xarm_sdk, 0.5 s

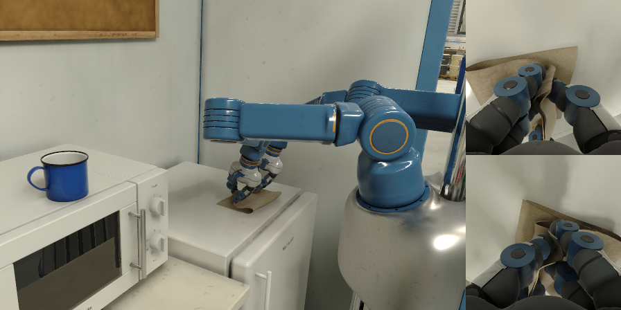R 546 251 900, 18 28 -94, -58 -75 -33, 0, tips 0 1 113, 16 16 122, -22 7 119. L 462 344 898, 27 13 -95, 70 66 29, 0, tips 0 9 115, 18 -6 119, -16 -10 120. Camera -715 722 1426, 91 -27 -31, -27 -96 5
right.set_servo_cartesian([546.4, 251.2, 899.9, -160.7, 1.4, -37.1])
right.set_gripper_position(0)
right.move_thumb(0.0, 0.8, 113.1)
right.move_index(15.5, 16.4, 122.1)
right.move_middle(-22.1, 6.9, 118.7)
left.set_servo_cartesian([462.2, 344.2, 898.1, 163.0, 5.0, 131.8])
left.set_gripper_position(0)
left.move_thumb(0.0, 9.0, 115.5)
left.move_index(18.1, -6.2, 118.8)
left.move_middle(-15.6, -9.6, 120.1)

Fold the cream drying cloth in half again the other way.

right.set_servo_cartesian([549.8, 253.1, 898.9, -159.4, 1.1, -37.7])
right.set_gripper_position(3)
right.move_thumb(0.0, 5.8, 108.3)
right.move_index(15.5, 12.7, 120.3)
right.move_middle(-14.8, -4.4, 112.7)
left.set_servo_cartesian([464.3, 346.2, 896.1, 162.9, 5.0, 131.8])
left.move_thumb(0.0, -1.3, 108.5)
left.move_index(15.0, 0.7, 115.3)
left.move_middle(-15.1, 0.0, 115.1)
